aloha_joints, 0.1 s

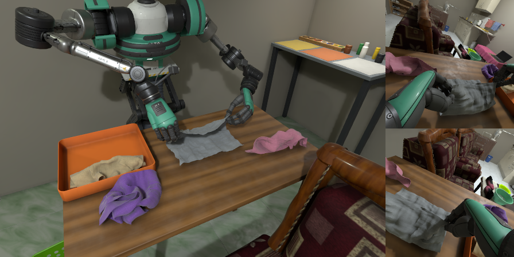R joints 115 45 -120 106 68 -42 80, 554 -96 86, -11 30 -95, 99 0 -12, 0, tips 14 40 125, 22 51 126, 3 50 126, -12 47 122, -27 49 109. L joints 25 45 -20 105 76 -49 40, 535 130 79, -8 -82 -57, -99 1 13, 0, tips 16 -43 122, 21 -56 124, 4 -58 124, -12 -55 122, -28 -56 109. Torso joints 199. Base. Camera 1140 -333 541, -73 38 -56, 46 89 1
[0.431, 0.779, -0.351, 1.841, 1.332, -0.858, 0.693, 0.00, 0.016, -0.043, 0.122, 0.021, -0.056, 0.124, 0.004, -0.058, 0.124, -0.012, -0.055, 0.122, -0.028, -0.056, 0.109, 2.004, 0.793, -2.090, 1.855, 1.195, -0.731, 1.390, 0.00, 0.014, 0.040, 0.125, 0.022, 0.051, 0.126, 0.003, 0.050, 0.126, -0.012, 0.047, 0.122, -0.027, 0.049, 0.109, 0.199, 0.000, 0.000, 0.000]

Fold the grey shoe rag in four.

[0.485, 0.747, -0.379, 1.767, 1.333, -0.890, 0.693, 0.00, 0.016, -0.045, 0.121, 0.021, -0.054, 0.123, 0.004, -0.058, 0.124, -0.013, -0.055, 0.122, -0.028, -0.056, 0.109, 1.968, 0.740, -2.079, 1.749, 1.292, -0.717, 1.301, 0.00, 0.016, 0.057, 0.120, 0.020, 0.042, 0.122, 0.004, 0.046, 0.124, -0.012, 0.047, 0.122, -0.027, 0.050, 0.109, 0.199, 0.000, 0.000, 0.000]
